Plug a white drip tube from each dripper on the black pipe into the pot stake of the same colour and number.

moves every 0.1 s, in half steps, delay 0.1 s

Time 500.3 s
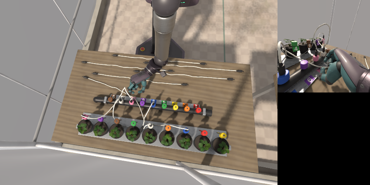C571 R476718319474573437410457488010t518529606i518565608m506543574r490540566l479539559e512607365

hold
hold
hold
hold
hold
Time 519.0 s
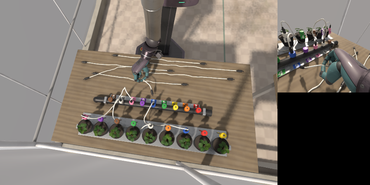C571 R485715338516587453414489451000t518535606i520549607m506545563r490543556l478541551e498587375

R494510511514468496500
R493508509512470498500
R493508507510472498500
R495506505510476498500
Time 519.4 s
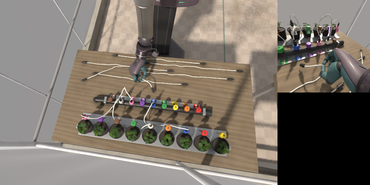C571 R485717340525590464424495435000t518535606i520549607m506545563r490543556l478541551e492586378

R496506503508478497500
R496504503508482497500
R497506505506484497500
R495512505504490499500
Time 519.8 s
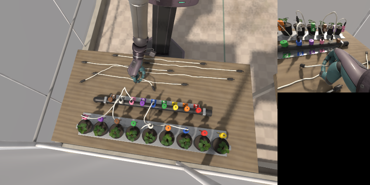C571 R484718340530591471432499426000t518535606i520549607m506545563r490543556l478541551e488585380

R495522507
R495530507
R495532505
R494532503
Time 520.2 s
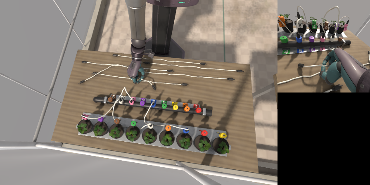C571 R483723341531591473434500425000t518535606i520549607m506545563r490543556l478541551e486589379

R494530503
R494528503
R496522501
R498514500
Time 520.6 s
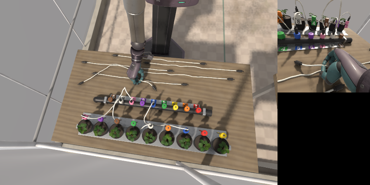C571 R482727341531591473434500425000t518535606i520549607m506545563r490543556l478541551e484594377

hold
hold
hold
hold
